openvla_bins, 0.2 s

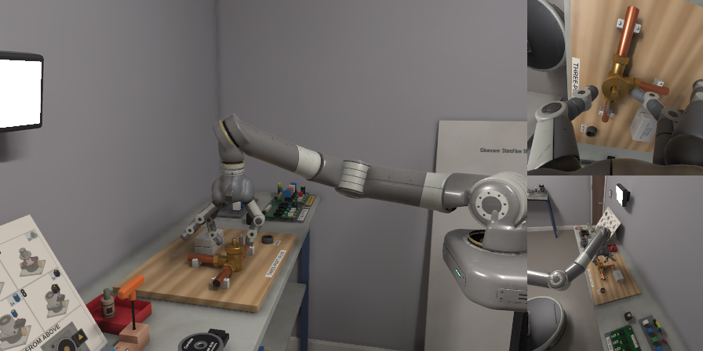R -79 165 1153, 1 98 21, -100 -1 8, 59, tips 0 -42 176, 30 124 157, 0 40 178, -30 121 160. Base. Camera 1379, -1 -98 -21

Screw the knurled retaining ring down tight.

128 129 128 126 46 111 99 128 128 128 128 128 128 128 128 128 128 128 128 128 128 128
